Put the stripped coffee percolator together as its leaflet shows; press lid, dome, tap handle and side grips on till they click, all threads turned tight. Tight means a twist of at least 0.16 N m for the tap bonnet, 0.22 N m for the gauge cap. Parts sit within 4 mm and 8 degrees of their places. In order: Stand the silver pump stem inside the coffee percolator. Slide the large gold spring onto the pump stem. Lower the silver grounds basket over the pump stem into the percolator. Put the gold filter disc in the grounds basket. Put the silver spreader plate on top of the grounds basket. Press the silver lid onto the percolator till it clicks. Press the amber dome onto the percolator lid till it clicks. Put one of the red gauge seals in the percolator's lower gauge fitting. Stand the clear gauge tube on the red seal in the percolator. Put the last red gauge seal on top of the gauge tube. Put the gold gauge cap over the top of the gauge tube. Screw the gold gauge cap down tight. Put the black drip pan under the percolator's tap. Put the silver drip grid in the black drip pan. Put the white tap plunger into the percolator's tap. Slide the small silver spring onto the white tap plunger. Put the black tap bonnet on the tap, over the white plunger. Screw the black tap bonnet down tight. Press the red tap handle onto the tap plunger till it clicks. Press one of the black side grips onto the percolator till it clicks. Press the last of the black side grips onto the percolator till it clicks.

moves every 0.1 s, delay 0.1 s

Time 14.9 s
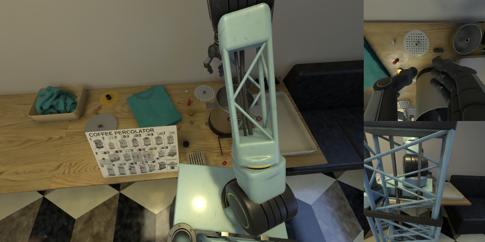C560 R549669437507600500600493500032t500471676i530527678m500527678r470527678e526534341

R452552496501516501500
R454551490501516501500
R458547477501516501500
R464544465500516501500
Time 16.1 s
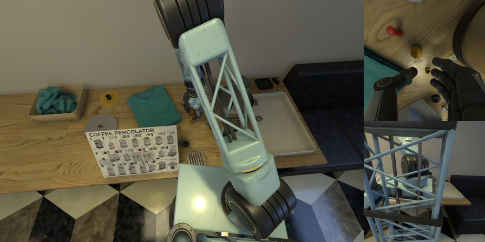C560 R517712387502600499584498445032t500471676i530527678m500527678r470527678e503540337

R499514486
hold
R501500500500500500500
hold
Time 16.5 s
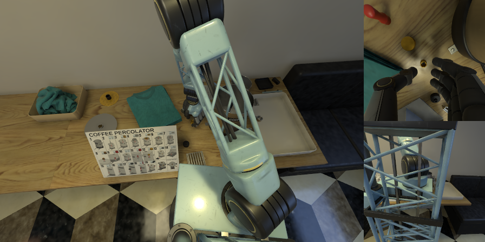C560 R516716381502600498582497443032t500471676i530527678m500527678r470527678e503541338

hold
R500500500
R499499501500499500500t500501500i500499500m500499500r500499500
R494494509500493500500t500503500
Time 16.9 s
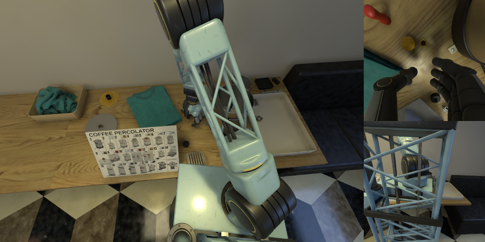C560 R516716381502600498582497443032t500471676i530527678m500527678r470527678e503541338

R489488518499485500500t500501500
R485484525498473500500
R485484526498464499500
R494488523498458499500
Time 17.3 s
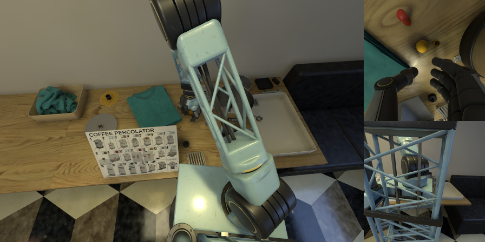C560 R512711389503600498595496468030t500472676i530526678m500526678r470526678e502541336

R507494516498456499500
R524503507498457499500
R533510502499461499500
R529516498500471499500
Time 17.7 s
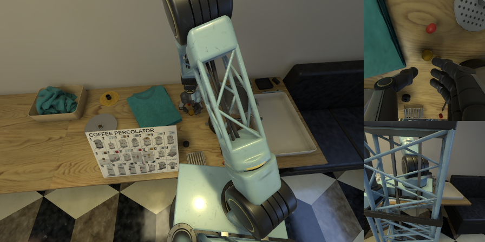C560 R516710394507600498596494528030t500472676i530526678m500526678r470526678e507540339

R520519498500482499500
R509514498500492500500
hold
R501500500500500500500
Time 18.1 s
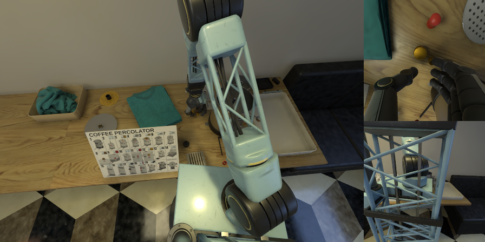C560 R523716394508600499587493549030t500472676i530526678m500526678r470526678e514543345

hold
R500499501500499500500t500499500i500501500m500501500r500501500
R503497504500492501500
R506494508500483501500
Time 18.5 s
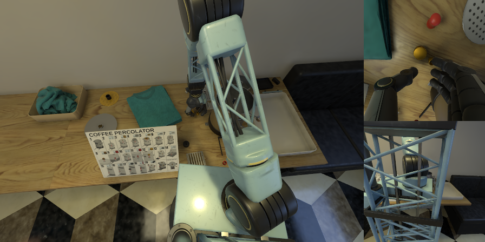C560 R523716394508600499586493550031t500472676i530526678m500526678r470526678e515543345

R508493511499473502500t500499500
R508494512498467502500
R507501509498472502500
R504508505499481501500
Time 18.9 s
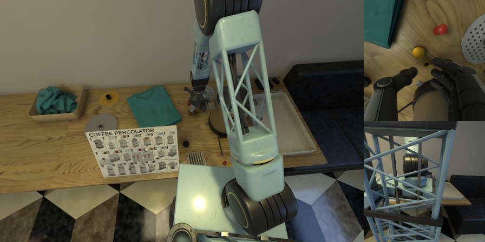C560 R526714398506600501561496579032t500471676i530527678m500527678r470527678e523541347

R501508502499491500500
R500504501500497500500
hold
hold
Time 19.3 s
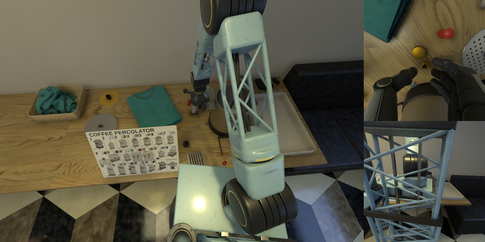C560 R527716399506600500551497586032t500471676i530527678m500527678r470527678e527543350

R501510500
R501519500t500501500i500499500m500498500r500499500
R501524500t500505500i500495500m500495500r500495500
R501520500
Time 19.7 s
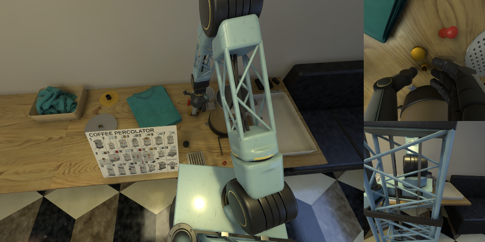C560 R527721399505600500551497586031t500471676i530527678m500526678r470527678e527545352

R500511499t500501500i500499500m500499500r500500501
R500504499t500504499i500498500m500498500r500499500
R500501500t500506498i500497499m500497499r500497499
Rt500507498m500496499
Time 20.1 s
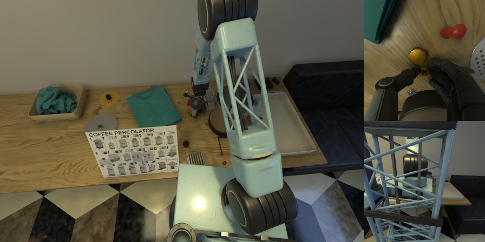C560 R527725399505600501551497586025t500475675i530523678m500523678r470524678e526549355

Rr500497499
Ri500498500r500498500
Rt500501500m500498500
hold
